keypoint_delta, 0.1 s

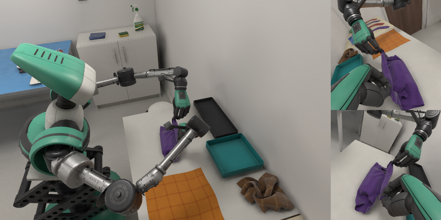R 30 694 632, -19 98 -2, -4 2 100, 0, tips 15 48 121, 22 59 126, 4 52 124, -13 50 122, -27 53 109. L 12 696 814, -24 97 -2, -23 -3 97, 0, tips 15 -49 120, 22 -57 125, 4 -52 123, -13 -51 122, -27 -52 110. Base. Camera 802, -3 63 78, 100 5 0

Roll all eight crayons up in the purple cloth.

R500500500t501503499i499491497m500501500r500500500l500500500 L500500500500500500500500500t503484492i498515494m500503498r500500500l500500500
